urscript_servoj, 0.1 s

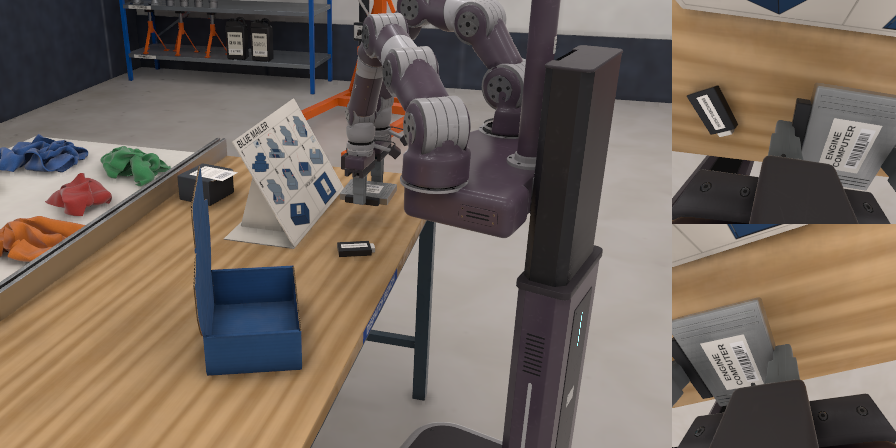R joints 7 35 35 90 -4 18 -16, 433 -244 93, 1 -2 -100, 20 -98 2, 0. L joints -41 63 -2 88 -2 32 55, 409 -114 89, -1 3 -100, 20 -98 -3, 0. Torso joints 791. Base. Camera -520 1421 821, 50 -76 -41, -84 -54 -1
servoj([0.1300, 0.6169, 0.6183, 1.5794, -0.0640, 0.3180, -0.2712]) # right
rq_move(255) # right
servoj([-0.7213, 1.1077, -0.0299, 1.5343, -0.0324, 0.5527, 0.9535]) # left
rq_move(255) # left
set_torso([0.791])
set_base([0.000, 0.000, 0.0000])

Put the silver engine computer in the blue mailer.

servoj([0.0155, 0.5473, 0.5983, 1.6261, 0.0099, 0.3726, -0.1569]) # right
servoj([-0.6311, 0.9865, -0.0108, 1.6503, 0.0043, 0.5162, 0.7532]) # left
set_base([0.000, 0.000, -0.0001])
